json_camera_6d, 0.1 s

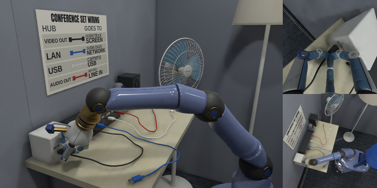R -250 197 717, -53 71 46, 8 -50 86, 1, tips 0 -10 133, 5 3 130, -8 6 133. Base. Camera 441, 0 -96 -30
{"arm": {"position": [-0.250, 0.197, 0.717], "rotation": [-0.846, -0.494, -0.202, 0.084, -0.498, 0.863], "gripper": 0.001, "thumb": [0.000, -0.010, 0.133], "index": [0.005, 0.003, 0.130], "middle": [-0.008, 0.006, 0.133]}, "base": [0.000, 0.000, 0.000]}

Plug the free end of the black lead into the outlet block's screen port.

{"arm": {"position": [-0.249, 0.197, 0.716], "rotation": [-0.846, -0.493, -0.202, 0.084, -0.498, 0.863], "gripper": 0.000, "thumb": [0.000, -0.006, 0.130], "index": [0.003, 0.002, 0.128], "middle": [-0.002, 0.002, 0.129]}, "base": [0.000, 0.000, 0.001]}
